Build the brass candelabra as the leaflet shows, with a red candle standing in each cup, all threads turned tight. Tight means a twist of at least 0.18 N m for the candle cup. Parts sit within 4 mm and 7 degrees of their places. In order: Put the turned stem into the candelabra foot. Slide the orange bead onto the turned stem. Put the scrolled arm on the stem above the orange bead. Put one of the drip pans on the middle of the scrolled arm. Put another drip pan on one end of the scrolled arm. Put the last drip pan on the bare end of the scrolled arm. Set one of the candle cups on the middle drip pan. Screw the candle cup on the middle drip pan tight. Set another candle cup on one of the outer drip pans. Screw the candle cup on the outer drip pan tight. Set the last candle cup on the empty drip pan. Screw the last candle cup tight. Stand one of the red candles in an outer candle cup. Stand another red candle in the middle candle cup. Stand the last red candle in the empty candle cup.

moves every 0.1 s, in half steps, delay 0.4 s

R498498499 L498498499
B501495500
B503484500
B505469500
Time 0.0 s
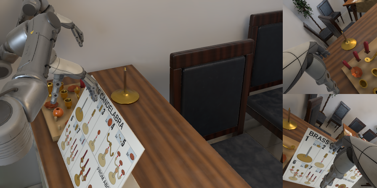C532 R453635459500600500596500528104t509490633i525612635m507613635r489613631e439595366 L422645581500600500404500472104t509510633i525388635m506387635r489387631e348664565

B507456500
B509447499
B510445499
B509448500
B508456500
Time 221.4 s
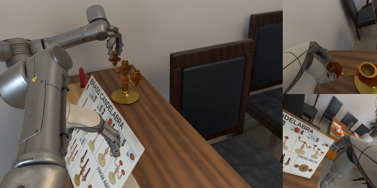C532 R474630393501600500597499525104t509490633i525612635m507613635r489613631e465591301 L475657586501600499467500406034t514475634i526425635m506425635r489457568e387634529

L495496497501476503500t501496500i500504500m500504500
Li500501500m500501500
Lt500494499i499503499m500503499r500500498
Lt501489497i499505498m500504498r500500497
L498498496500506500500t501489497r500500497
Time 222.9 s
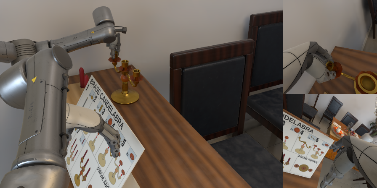C532 R474630393501600500597499525104t509490633i525612635m507613635r489613631e465591301 L475657586500600501475500403024t515470634i526430635m507430635r489456564e390634528

L497498498499598497500t500488497
L498496499499592497500t500489497
L498496496498574499500t500489497
L498496496498550499500t500492498i499504499m500504499
L498496496498526499500t500498500i500501500m500501500
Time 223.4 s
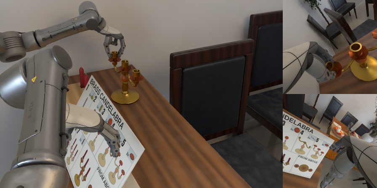C532 R474630393501600500597499525104t509490633i525612635m507613635r489613631e465591301 L475658586499600500408499461024t515470634i526430635m507429635r489454560e376628537

L498496496498504499500t500501500i500499500m500499500
L497496498500478500500
L497498498500454500500i500499500m500499500
L497498498500428500500t500501500i500499500m500499500
L498498499500410500500t500502500i500498500m500498500
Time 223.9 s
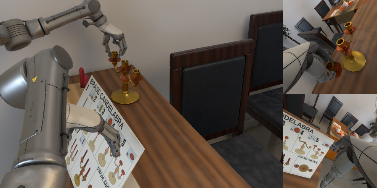C532 R474630393501600500597499525104t509490633i525612635m507613635r489613631e465591301 L475658586500600500402500518025t515471634i526429635m507429635r489453560e382618540

L499498497500404500500i500498500m500498500e505548474
L499498497501402498500i500498500
L500498496502402501500r500501502
L499498497502402501500r500502505
L498498496502400501500m500499500r500501506
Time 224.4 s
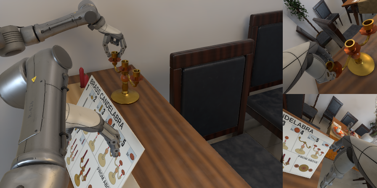C532 R474630393501600500597499525104t509490633i525612635m507613635r489613631e465591301 L475657586500600499405499469030t515472634i526427635m507427635r489453560e375626539

L498498496501400503500r500501506
L498496496501402503500r500501505
L499496494502408504500t500498500i499503500m500503500r500502505
L499496494502428504500t500501500i499505500m500505500
L498496496501450503500i500505500m500505500
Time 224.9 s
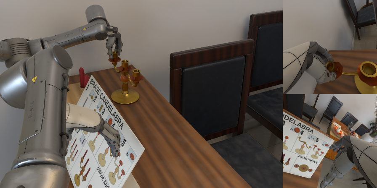C532 R474630393501600500597499525104t509490633i525612635m507613635r489613631e465591301 L475658586501600499467499406033t515474634i526425636m507425635r489455565e387634530

L497496498501476503500t500497500i500501500m500501500
L498496496501498503500t501492499i500502499m499502499r500500498
L497498498502522501500t501487498i499504499m499504498r500500497
L497498498500546500500t501487497i499506498m500505498r500500497e452526526
L496498500500572500500t501488497i499506498r500500497
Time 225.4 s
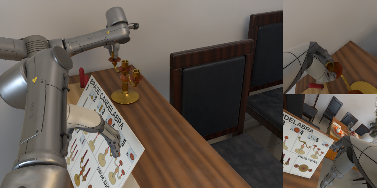C532 R474630393501600500597499525104t509490633i525612635m507613635r489613631e465591301 L475657586501600500539499408030t514474634i525429636m507429636r489457571e408626520

L497498501500590500500t501489497i499507498r500500497
L497498501498598499500t500489498m500504499r500500497
L498498499498600499500t500489498r500499497
L497498498498600499500t500489498r500499497
L497498498499600497500t500489497r500499497e439482539
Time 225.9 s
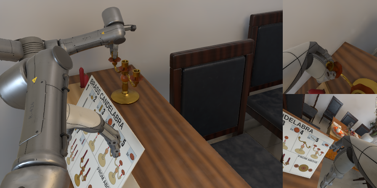C532 R474630393501600500597499525104t509490633i525612635m507613635r489613631e465591301 L475657586500600500511500401025t515470634i525429635m507430635r489457568e399630524

L497498498499600497500t500489497m500505498r500499497
L498498496499600497500t500489497
L498498496498598499500t500490497r500499498
L498498496498592499500t500490498r500498499
L498496496499574497500t500490498
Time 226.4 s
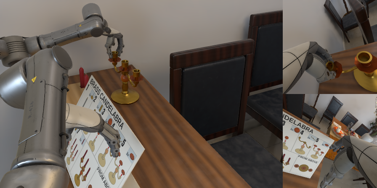C532 R474630393501600500597499525104t509490633i525612635m507613635r489613631e465591301 L475658586499600500428499430024t515470634i525429635m507430635r489456563e379632535

L499496494499552497500t500493498i500504499m500503499r500499500
L498496496498526499500t500498500i500501500m500501500r500501500
L498498496498504499500t500500499i500499500m500499500
L498496496500480500500i500499500m500499500
L498498496500454500500t500500499i500499500m500499500
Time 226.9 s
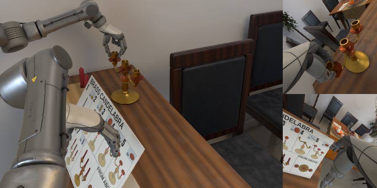C532 R474630393501600500597499525104t509490633i525612635m507613635r489613631e465591301 L475658586500600501400500506025t515470634i525429635m507430635r489453560e379620540

L497498498500428500500t500501500i500498500m500499500
L497498498500410500500t500502500i500497500m500498500
L498498496500402500500e501548477
L499498497500400500500t500501500i500499500
L501496498502400501500
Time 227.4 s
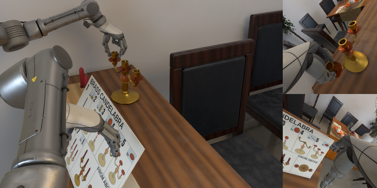C532 R474630393501600500597499525104t509490633i525612635m507613635r489613631e465591301 L475658586500600500400500501028t515472633i526428635m507428635r489454560e378621540

L499496497502402501500m500499500r500501502
L499496497502402501500t500500501r500501506
L498498496503400502500m500499500r500501507
L498496496503402502500m500499500r500501506
L498496496501408503500t500499500i500502500m500502500r500501506
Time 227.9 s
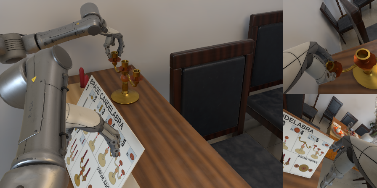C532 R474630393501600500597499525104t509490633i525612635m507613635r489613631e465591301 L475658586500600499435499424032t515474633i526425635m507426635r489454560e379631535

L498496496501426503500t501495500i500505500m500504500
L499496494502448504500t500499500
L498496496501474503500t500499500i500501500m500501500
L497496498502498501500t500495499i499500500r500500499
L497498498500524500500t501491498i499502499m500502499r500500497
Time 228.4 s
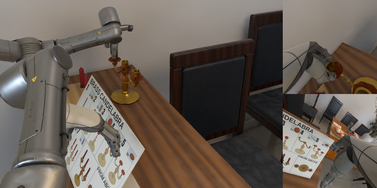C532 R474630393501600500597499525104t509490633i525612635m507613635r489613631e465591301 L474658586501600499519499402033t514474634i526425635m507425635r489456569e401629523

L497498498500546500500t501491498e453526524
L497496501500572500500t500492498i500504499r500500497
L497496501500590500500t500491498i500505499m500503499r500500497
L496496500500598500500t500490498r500500497
L497496501498600499500t500490498r500500497e416506541
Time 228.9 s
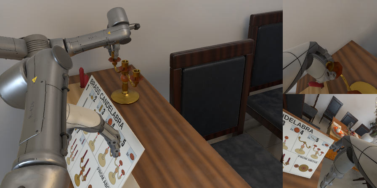C532 R474630393501600500597499525104t509490633i525612635m507613635r489613631e465591301 L475658586500600500535500406027t515471634i525428635m507428635r489456570e406626520

L498496499498600499500t500489498i499506499m500505499r500499497
L498496499499598497500t500489497r500499497
L498496499499598497500t500489497r500499497
L498498496499600497500t500489497
L498498496498600499500t500489497r500499498
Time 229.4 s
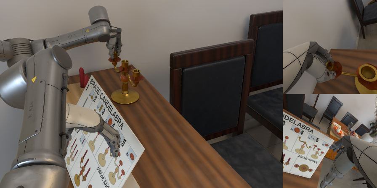C532 R474630393501600500597499525104t509490633i525612635m507613635r489613631e465591301 L475658586499600500458500409025t515470634i526429635m507429634r489456565e385633531

L498496496498592499500t500489497
L498496496497574498500t500489497i499507498r500498499
L499496494498552496500t500489497
L499496494499526497500t500489497
Lt500488497
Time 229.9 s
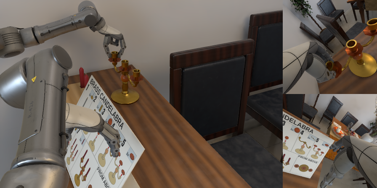C532 R474630393501600500597499525104t509490633i525612635m507613635r489613631e465591301 L475658586499600501402499478024t515469634i526429635m507429635r489455561e375624540

Lt500488497
Lt500489497
L498496496500500500500t500489497
Lt500489497
Lt500489497
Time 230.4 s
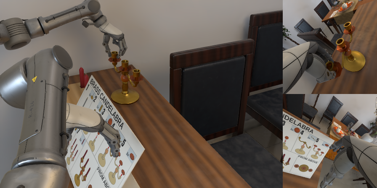C532 R474630393501600500597499525104t509490633i525612635m507613635r489613631e465591301 L475658586501600500402501518024t515470634i526429635m507430635r489453560e381617540

Lt500488497
Lt500491498i499504499m500504499
L499496494t500497500i500501500m500501500
L499496494500498500500t500501500i500499500m500499500
L499496494500480500500
L500496496500458500500t500501500i500499500m500499500
L499496497500434500500i500499500m500499500
L498498496500412500500t500502500i500497500m500497500
L498498496500402500500t500501499
L499498497502402501500
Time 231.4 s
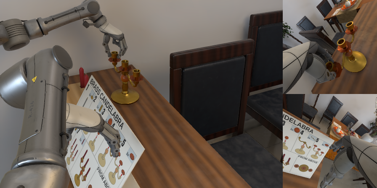C532 R474630393501600500597499525104t509490633i525612635m507613635r489613631e465591301 L475658586500600500400500509028t515472634i526428635m507428635r489453560e380618540

L502498497502402501500m500499500r500501503
L502498497503400499500t500500501i500499500r500503506
L499496497503400499500r500503507
L498496496502400501500r500502507
L498496496501402503500r500501505
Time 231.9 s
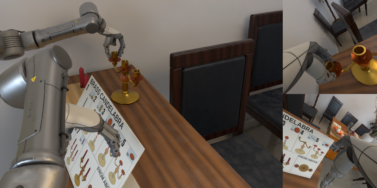C532 R474630393501600500597499525104t509490633i525612635m507613635r489613631e465591301 L475658586500600499426499433032t515474633i526425635m507425635r489453560e375628538

L498496496501404503500t500498500i500501500m500501500r500500504
L498496496503422502500t501494500i500505500m500505500
L499496494503444502500
L498496496501470503500t500499500i500505500m500505500
L497496498501494503500t500496499i499500500m500500499
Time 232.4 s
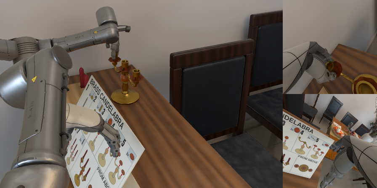C532 R474630393501600500597499525104t509490633i525612635m507613635r489613631e465591301 L475658586501600499508499400033t515474634i526424635m507425635r489457570e394631527

L497496498502518501500t501492498i499503499m500503498r500500497
L497496498500540500500t501487496i499504498m500505497
L497496498500566500500t501488496i499505498m500505498r500500497
L498496499501588498500t501488497i499506499m500506499r500500497e414530544
L498496499499596497500t501489498r500500497
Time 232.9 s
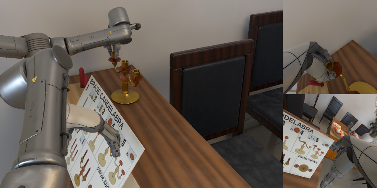C532 R474630393501600500597499525104t509490633i525612635m507613635r489613631e465591301 L475658586500600500539500408027t515471635i526428636m507428635r489456572e408624520

L498496499498598499500t501488498r500500497
L499496497498600499500t501488497r500500497
L499496497499600497500t501488497r500499497
L499496497499600497500t501488497r500499497
L499496497498598499500t500488497r500499497
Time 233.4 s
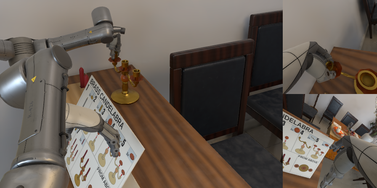C532 R474630393501600500597499525104t509490633i525612635m507613635r489613631e465591301 L475658586500600500470500405025t515469634i525428635m507429635r489456566e389632529

L500498496498598499500t500488497r500499498
L500496496498594496500t500488497r500499498
L500496496498576496500t500488497r500498499
L500496496498556499500t500490498i500503499m500503499r500499499
L502496494500530500500t500497500i500501500m500501500r500500501
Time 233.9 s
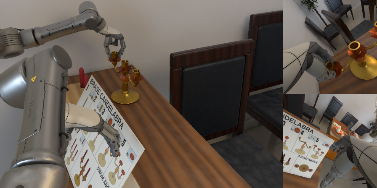C532 R474630393501600500597499525104t509490633i525612635m507613635r489613631e465591301 L475658586499600501406499466025t515470634i525429635m507429635r489455562e375627539

L499496494t500499500i500499500m500499500r500501501
L498496496500484500500t500499499
L498498496500458500500t500499499i500498500m500498500
L498498496500432500500t500500499i500498500
L498496496500412500500t500502500i500496500m500496500
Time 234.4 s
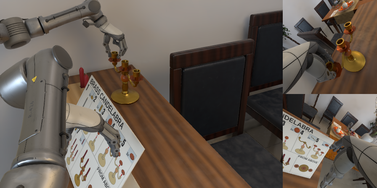C532 R474630393501600500597499525104t509490633i525612635m507613635r489613631e465591301 L475658586500600500402500518026t515472635i525430635m507430635r489454561e381617540

L499496497500402500500
L499498497503400499500
L499498497503400499500r500501504
L498498499502402501500r500501506
L498496499502400501500r500501506
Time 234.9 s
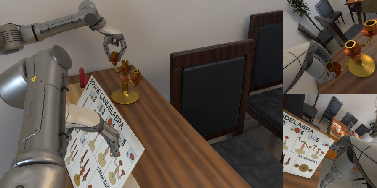C532 R474630393501600500597499525104t509490633i525612635m507613635r489613631e465591301 L475658585499600499407499464031t515473634i525426635m507426635r489454561e374623540

L498496499502400501500r500501506
L498496496503400502500
L498496496503404502500t500497500i500502500m500502500r500501503
L498494496503422502500t501494500i500505500m500505500
L498494496503444502500t501494500
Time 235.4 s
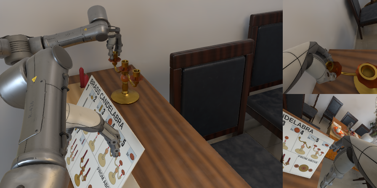C532 R474630393501600500597499525104t509490633i525612635m507613635r489613631e465591301 L475658586501600498472499404034t514475634i525424635m507424635r489456567e384631533

L496494495502470501500t500498500i500502500m500502500
L495496497502492501500t500495498m500501499
L497498498502518501500t501491497i500504498m500503498r500500497
L497496498502540501500t501488497i499506498m500505498
L498496499500566500500t501489497r500500497
